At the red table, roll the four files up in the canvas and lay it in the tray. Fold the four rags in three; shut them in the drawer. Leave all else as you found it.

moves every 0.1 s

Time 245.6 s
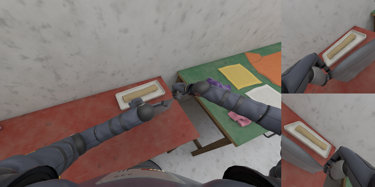C555 R553649350499600501458499591000t515537624i517548625m506545563r490543556l478542551e620586272 L498649325499600502535502406000t515462624i517450625m507455563r490457556l478459551e434624273 E500554

hold
hold
hold
hold
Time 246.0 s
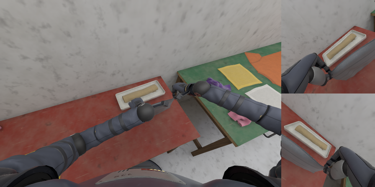C555 R553649350499600501458499591000t515537624i517548625m506545563r490543556l478542551e620586272 L498649325499600502535502406000t515462624i517450625m507455563r490457556l478459551e434624273 E500554

hold
B500500497
B499500491
B497500481
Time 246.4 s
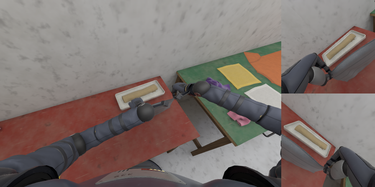C555 R553649350499600501458499591000t515537624i517548625m506545563r490543556l478542551e621586272 L498649325499600502535502406000t515462624i517450625m507455563r490457556l478459551e434624272 E500554

B496500471
R502500498501501500500 B495500462
B494500454
L501501499500501500500 B493500446
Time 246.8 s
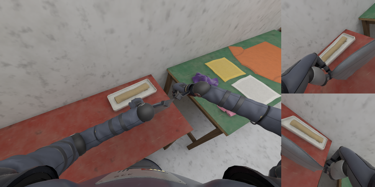C555 R553649350499600502459498591000t515537624i517548625m506545563r490543556l478542551e621586272 L498649325499600502535502406000t515462624i517450625m507455563r490457556l478459551e434624273 E500554

Li508536477 B492500440
B491501434
B490501429
R501500499 L501500499 B490501425
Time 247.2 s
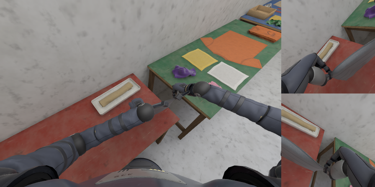C555 R553649350499600502459498591000t515537624i517548625m506545563r490543556l478542551e621586272 L498649325499600502534502406000t514461624i517451625m507455563r490457556l478459551e434624272 E500554

B489501423
B489501420
B489501420
B490501420
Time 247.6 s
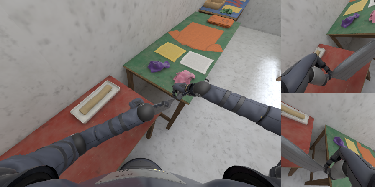C555 R553649350499600502459498591000t514537624i518548625m506545563r490543556l478542551e621586272 L498649325499600502535502406000t514461624i517451625m507455563r490457556l478459551e434624273 E500554

B490501422
R500501500 B490501425
B490501429
B491501434
